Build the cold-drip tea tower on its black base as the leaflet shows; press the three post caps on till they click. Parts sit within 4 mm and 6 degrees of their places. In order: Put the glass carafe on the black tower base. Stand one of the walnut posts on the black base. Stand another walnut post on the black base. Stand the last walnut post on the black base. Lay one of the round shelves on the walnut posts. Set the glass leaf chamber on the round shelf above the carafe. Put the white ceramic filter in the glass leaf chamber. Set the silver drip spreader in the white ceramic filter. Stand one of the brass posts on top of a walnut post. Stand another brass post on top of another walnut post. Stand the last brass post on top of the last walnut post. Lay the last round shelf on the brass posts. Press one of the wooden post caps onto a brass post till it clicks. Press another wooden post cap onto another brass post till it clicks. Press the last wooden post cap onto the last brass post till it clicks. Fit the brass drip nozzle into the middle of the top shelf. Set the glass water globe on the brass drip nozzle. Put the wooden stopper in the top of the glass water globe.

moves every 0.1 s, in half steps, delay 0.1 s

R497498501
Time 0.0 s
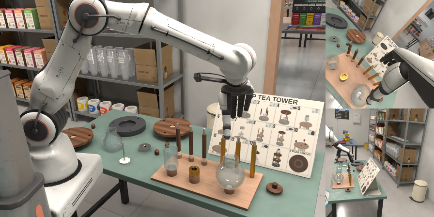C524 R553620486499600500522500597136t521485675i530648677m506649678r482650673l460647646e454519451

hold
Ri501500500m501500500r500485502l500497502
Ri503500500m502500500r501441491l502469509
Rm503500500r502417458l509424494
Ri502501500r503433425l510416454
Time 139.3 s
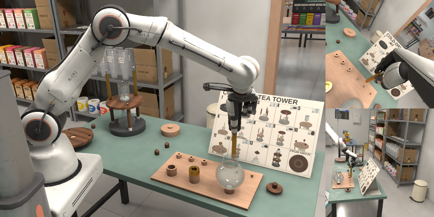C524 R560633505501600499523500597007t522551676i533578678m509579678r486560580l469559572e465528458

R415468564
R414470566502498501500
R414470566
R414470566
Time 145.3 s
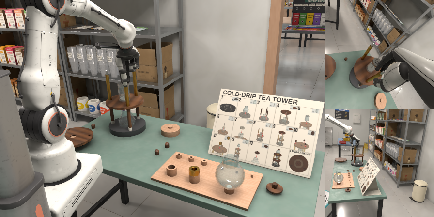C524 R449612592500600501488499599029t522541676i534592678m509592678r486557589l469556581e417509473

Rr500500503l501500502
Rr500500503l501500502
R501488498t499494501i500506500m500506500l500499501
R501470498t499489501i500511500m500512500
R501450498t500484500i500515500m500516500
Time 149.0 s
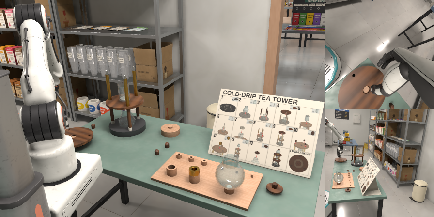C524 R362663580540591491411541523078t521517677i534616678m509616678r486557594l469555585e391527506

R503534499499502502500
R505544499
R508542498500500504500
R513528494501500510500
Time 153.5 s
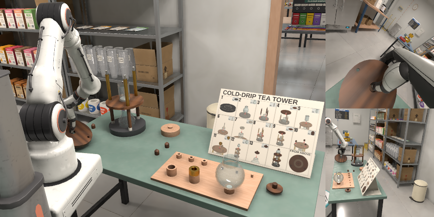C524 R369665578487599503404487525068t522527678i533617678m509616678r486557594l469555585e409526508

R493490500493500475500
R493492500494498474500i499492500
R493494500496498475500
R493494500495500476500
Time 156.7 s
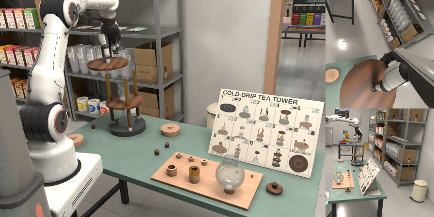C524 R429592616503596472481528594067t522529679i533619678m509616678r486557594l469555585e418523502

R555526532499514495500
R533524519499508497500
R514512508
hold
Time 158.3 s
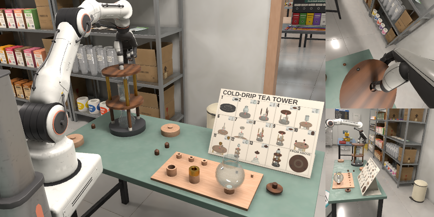C524 R442604623499595470494530595067t522529679i533619678m509616678r486557594l469555585e424532512

R499516497
R501506498
hold
hold
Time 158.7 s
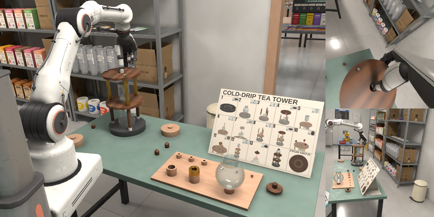C524 R442608624500595470494530595067t522529679i533619678m509616678r486557594l469555585e424532512

Rt499500500i500511500m497516501
Rt501500500i500515499
Rt501500500i500516498m498515500
R499500497t501500500i500509499m499510499
Rt499500500i500501501
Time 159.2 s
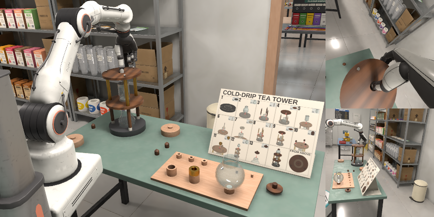C524 R443608623500595470494530595083t523529679i533633677m506632679r486557594l469555585e424532512

hold
Ri501499501
Rt500501500i501502501
hold
hold
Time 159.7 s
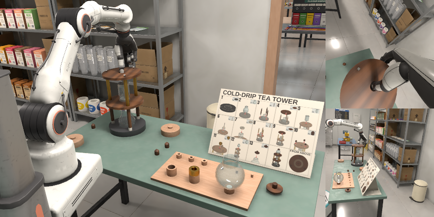C524 R442608623500595469494530595088t522528679i534637679m505639678r486557594l469555585e424532512

hold
R501488494
R501474491
R501458491i499500500
R500448496i498500500
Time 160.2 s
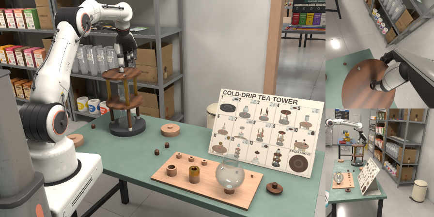C524 R442605623499595470494530595088t522529679i534637679m505639678r486557594l469555585e424531511

R501452498i496500499
R501466498
R499484497
hold
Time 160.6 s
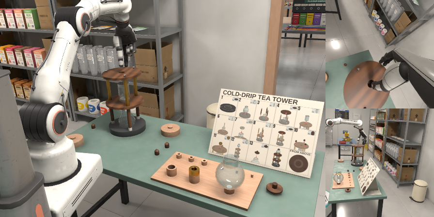C524 R443596623500595470494530595088t522529679i530637678m505639678r486557594l469555585e424531511

Ri500501500
hold
R498498499t499509497i504497500m504498500
R485492503503504499500i504490500m504492500
R464488507504510498500i503488500m502488500
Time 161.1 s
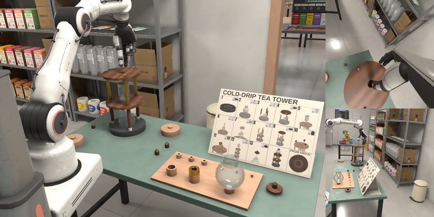C524 R442596623499595470494530595080t522535678i532635678m508637678r486557594l469555585e424531511

R436484511507518495500t500499500i501487500m500488500
R416486518509524492500i500487500m500488500
R402496522512528491500i500487500m500488500
R399512523512532491500i500487500m500488500
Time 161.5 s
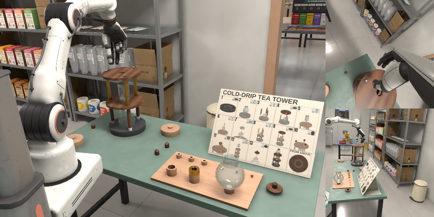C524 R427594627499597475510525596062t521536677i534618678m509621678r486557594l469555585e417527508

R405534521511532493500t500501500i500488500m500488500
R411554518513532494500t500502500i500488500m500488500
R424572512513534494500i500488500m500488500
R434582506510534494500i500495500m500488500
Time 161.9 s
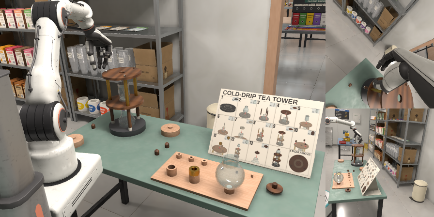C524 R407603632500599484535515592045t521537677i534601678m509605678r486557594l469555585e406525507

R447592500509532496500i500496500m500495500
R455598495509532496500t500501499i500499500
R466602487509534496500t500508498i499495499m500498499r500500498l501501498
R474602481508534498500t500501500i500499500m500498500r499500500l501500500
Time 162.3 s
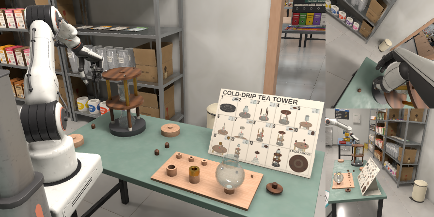C524 R395624632500600490557508582037t521539676i534596678m509597678r486557594l470555584e398528509

R484604472508534498500t500505499i500498500m500496499r500500498l500500499
R491602467508536498500t500496501i500501501m500499500r500500501l500500501
R499600462505536499500
R505598459505536499500i500501500m500501501
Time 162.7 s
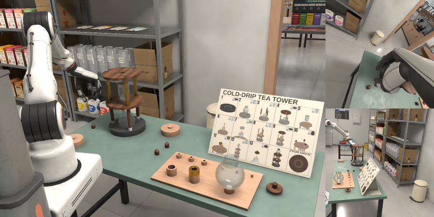C524 R392647627500600496577503564032t521541676i534595678m509594677r486557593l470556584e393533514

R507592460505532499500
R509586461504528500500
R509564473503520499500
R507542481501512498500
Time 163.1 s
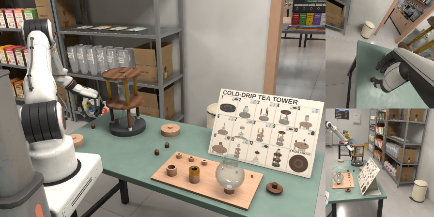C524 R394667619500600500589500545035t521538677i534595678m509595678r486557594l470556584e389540519

R503518490
hold
hold
R501498498
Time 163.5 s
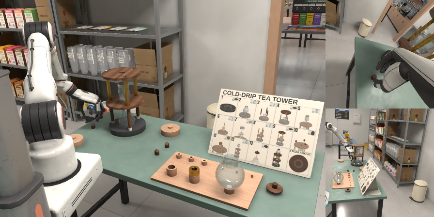C524 R394670617501600500591499542035t521538677i534595678m509595678r486557594l470556584e388542520

R501502498t500503500i500497500m500496500
R502516497499500502500t500505500i500495500m500494500
R503530495t500505500i500495500m500494500
R504536498t500504500i500495500m500494500
R501532498t500504500i500495500m500494500
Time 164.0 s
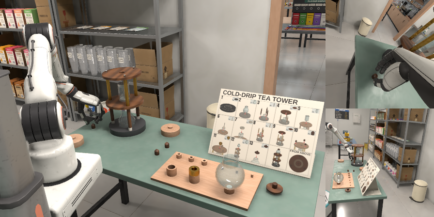C524 R394674617500600499591500542026t522543677i534591678m509589678r486557594l470556584e388544522

R501518498t500504500i500495500m500494499
Rt500504500i500495500m500494499
Rt500504500i500495500m500495500
Rt499500500i500494500m500499500
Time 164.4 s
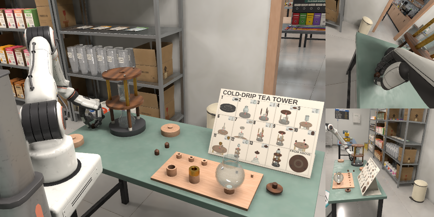C524 R394679617500600499591500542015t522547677i534585678m509582678r486557594l470556584e387547524

Rt500507498i499497499m500498499r500500499l500500499
Rt501515496i499495498m500495497r500500496l501500496
Rt502515495
Rt502513496r500500496l501501496
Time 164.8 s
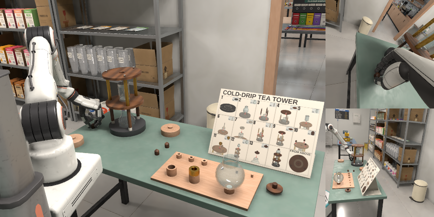C524 R394679617500600499591500542012t521548677i534583678m509581678r486557592l470556583e388547523

Rt501513496i498492497m500493497r500500496l501501496
Rr500500496
R501496498t501514496r500501496l500501497
R501478498r500501496l500501497
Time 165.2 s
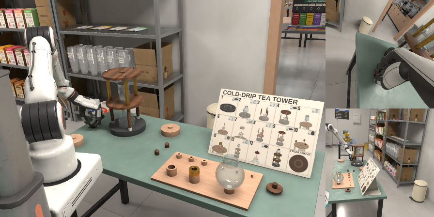C524 R394679617500600499591500542011t522549676i534583678m509580678r486557587l470557578e387547523

R499456502i498491497m499493497r500501496l500501497
R497428510t502516495r499501496l500501497
R495410516r499501497
R496396523t502517495i498490497m500492497r499502498l500501498
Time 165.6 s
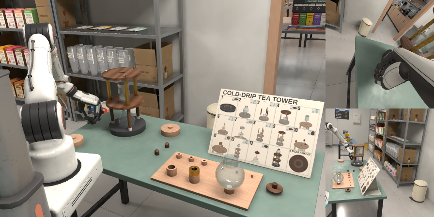C524 R394670618500600500591500542011t522549676i534583678m509580677r486558582l470558574e388543521

R495394525t502518495
R499394525i498489496r500502499
R502394524m499492496
R505394524
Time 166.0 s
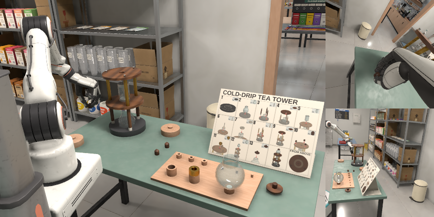C524 R393648624500600499591500542010t522550677i534583678m509580678r486560580l469559572e390537516

R508396523
R516396521500498500500
R525396517
R537398512500496500500
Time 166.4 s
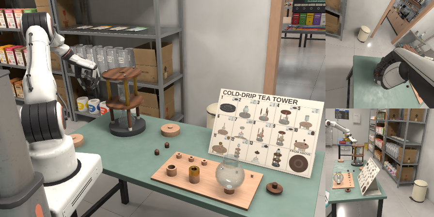C524 R394625629500600499591500542010t522550677i534583678m508579677r486561579l469559572e391534514

R545404505500494500500
R562410501500494500500
R574420496500492500500
R586436492500492500500
